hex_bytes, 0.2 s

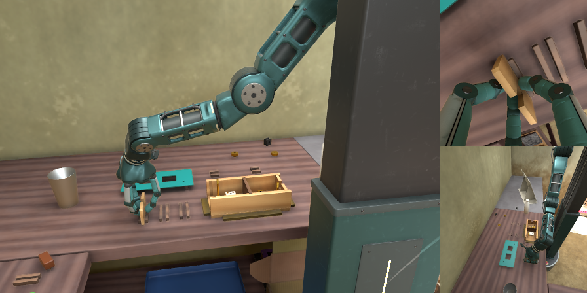R -227 506 780, 0 100 0, 62 0 -79, 12, tips 0 -15 153, 14 8 153, -11 6 154. Base. Camera 534, -1 39 92, 100 3 0

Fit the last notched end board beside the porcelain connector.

800800800800800800F2E8008227F47E47E97F180B7F87ED800800800
